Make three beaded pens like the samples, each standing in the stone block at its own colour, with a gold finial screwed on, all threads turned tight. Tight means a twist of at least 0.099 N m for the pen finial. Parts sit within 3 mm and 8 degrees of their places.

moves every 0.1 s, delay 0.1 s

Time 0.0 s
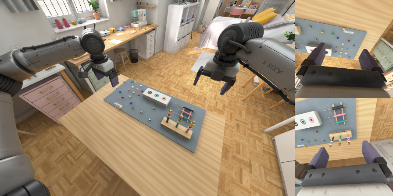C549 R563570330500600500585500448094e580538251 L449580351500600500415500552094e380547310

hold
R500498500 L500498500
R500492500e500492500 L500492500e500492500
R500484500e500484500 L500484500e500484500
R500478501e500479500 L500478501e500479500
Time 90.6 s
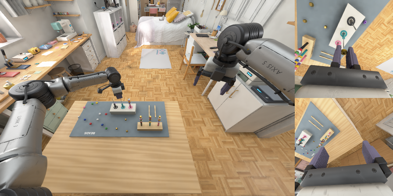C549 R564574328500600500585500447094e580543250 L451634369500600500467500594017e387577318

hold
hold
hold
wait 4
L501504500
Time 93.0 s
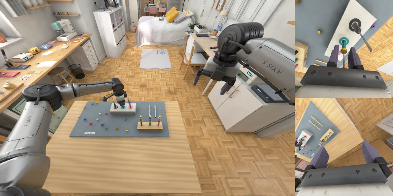C549 R564574328500600500585500447094e580542250 L451652369500600500466500594028e390582320

L499467500
L497460500
L487463498
L475473495
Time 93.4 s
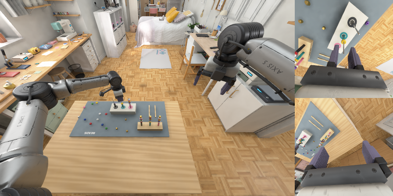C549 R564574328500600500585500447094e580542250 L448636369500600500466500594028e386577318

L462489492
L453502490500500500500
L451513489
L452521490
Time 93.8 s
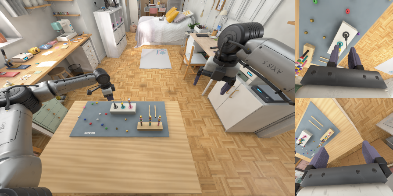C549 R564574328500600500585500447094e580542250 L430636365500600500466500594028e372577308

L456528491
L459532492
L463537493
L467541494
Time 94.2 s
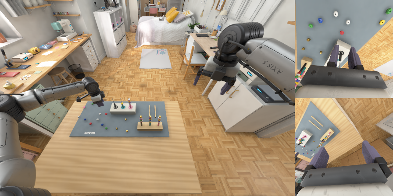C549 R564574328500600500585500447094e580542250 L411649361500600500466500594028e364579299

L475543495
L482543496
L490535498e505503507
L496524499
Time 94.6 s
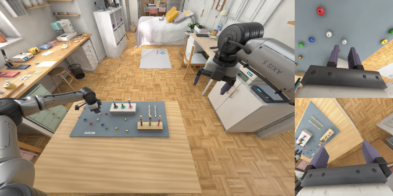C549 R564574328500600500585500447094e580542250 L403667359500600500467500594028e364581299

L500511501
hold
hold
hold
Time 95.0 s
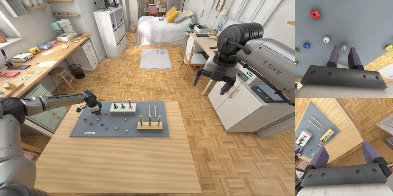C549 R564574328500600500585500447094e580542250 L403671359500600500466500594028e365582300

hold
L500506500
L500511499
L501513499
L501512500
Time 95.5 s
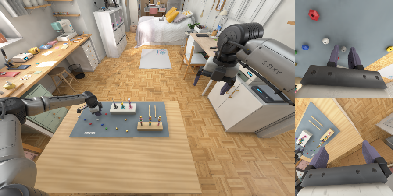C549 R564574328500600500585500447094e580542250 L403674359500600500466500594028e366583302

L500508500
hold
hold
L500500500500500500484
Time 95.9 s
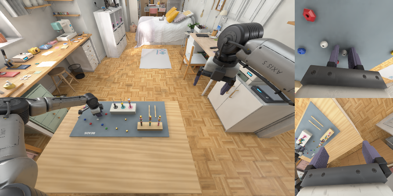C549 R564574328500600500585500447094e580542250 L403676359500600500466500594028e367584302

hold
hold
hold
hold
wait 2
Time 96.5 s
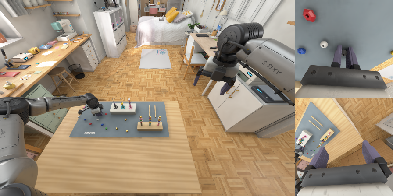C549 R564574328500600500585500447094e580542250 L403676359500600500466500594015e367584302

hold
L500493500500500500496
L501484500
L502472501
L505462501
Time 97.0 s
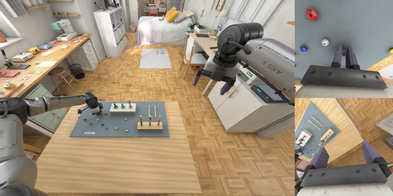C549 R564574328500600500585500447094e580542250 L403672359500600500467500594015e365582300

L510455502
L515452503
L523454505
L529458506
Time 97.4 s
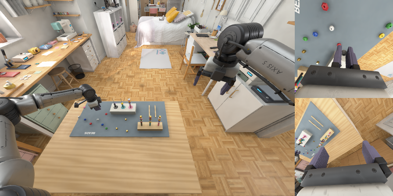C549 R564574328500600500585500447094e580542250 L408652360500600500466500594015e363579298

L536463507
L541469509
L546477510e525494525
L549484510e528493527
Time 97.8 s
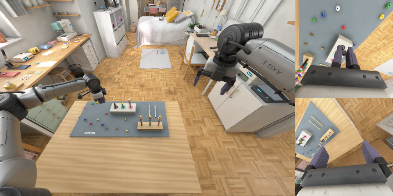C549 R564574328500600500585500447094e580542250 L425636364500600500466500594015e371577307

L549491510
L547496509
L539500507
L527503505
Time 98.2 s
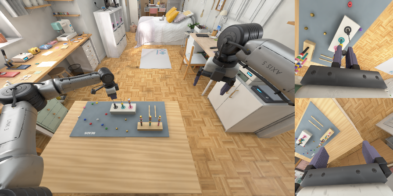C549 R564574328500600500585500447094e580543250 L446633368500600500466500594015e385576317

L513504503
L504504501
hold
hold
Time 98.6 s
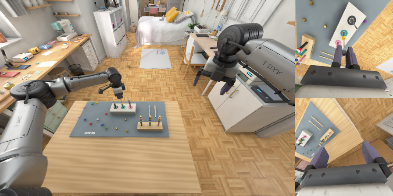C549 R563574328500600500585500447094e580543250 L451635369500600500466500594015e388577319

hold
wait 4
L499504500
L499509500
L499512500
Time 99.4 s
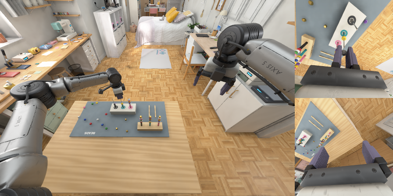C549 R564574328500600500585500447094e580543250 L450636369500600500466500594015e387578319

L500513500
L500520500
L500527500
L501528500e506506503
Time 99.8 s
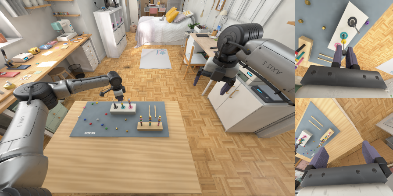C549 R564574328500600500585500447094e580543250 L450644369500600500466500594015e389581319

L501524500500500500513
L500514500
hold
hold
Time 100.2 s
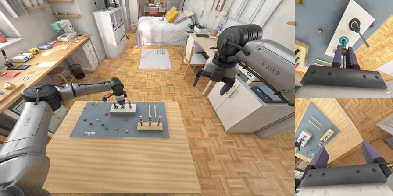C549 R564575328500600500585500447094e580543250 L451653369500600500466500594020e390583320

hold
hold
hold
hold
L500490500
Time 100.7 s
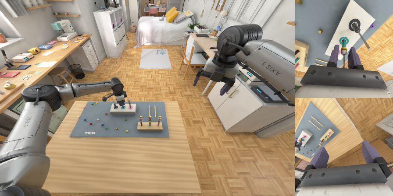C549 R564575328500600500585500447094e580543250 L450652369500600500466500594028e390582320

L500478500
L499467500500498500500
L496464497500495500500
L488473488500492500500
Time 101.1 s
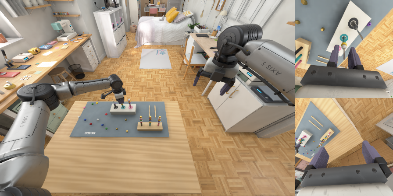C549 R564575328500600500585500447094e580543250 L450642369500600500464500593028e387579318

L478489479500490500500
L469507471500487500500
L465519468500485500500
L465527467500484500500
